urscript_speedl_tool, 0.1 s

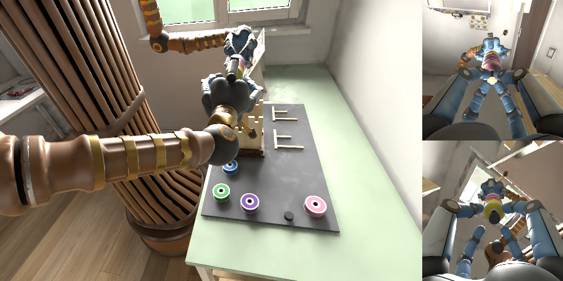R 36 267 564, 18 0 98, -97 -16 18, 60, tips 0 -40 179, 40 0 179, 0 40 179, -40 0 179. L 66 265 724, -18 0 -98, 64 76 -12, 16, tips 0 17 179, 19 0 178, 0 -18 179, -18 0 179. Base. Camera 602, -7 66 75, 99 11 0

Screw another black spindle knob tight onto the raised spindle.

speedl(in_tool([0.005, 0.012, 0.002, -0.01, 0.04, -1.93]), a=5) # right
rq_move(177) # right
set_thumb([0.000, 0.000, 0.000]) # right
set_index([0.000, 0.000, 0.000]) # right
set_middle([0.000, 0.000, 0.000]) # right
set_ring([0.000, 0.000, 0.000]) # right
speedl(in_tool([-0.005, 0.000, 0.001, 0.03, -0.04, -1.34]), a=5) # left
rq_move(255) # left
set_thumb([0.000, 0.000, 0.000]) # left
set_index([-0.009, -0.011, -0.003]) # left
set_middle([0.000, 0.010, -0.010]) # left
set_ring([0.016, 0.010, 0.001]) # left
set_base([0.000, 0.000, 0.00])
